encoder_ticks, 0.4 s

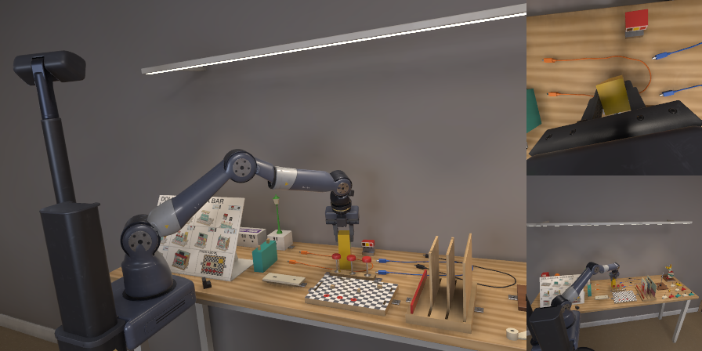R joints 49 66 36 17 71 -67, 548 -469 109, 30 8 -95, 23 -97 -1, 40. Torso joints 592. Base. Camera -823 -947 618, 86 49 -18, 48 -87 -10
2608,2800,2459,2244,2850,1282,40,592,0,0,2048

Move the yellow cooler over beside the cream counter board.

2607,2792,2458,2242,2861,1286,37,593,0,0,2048
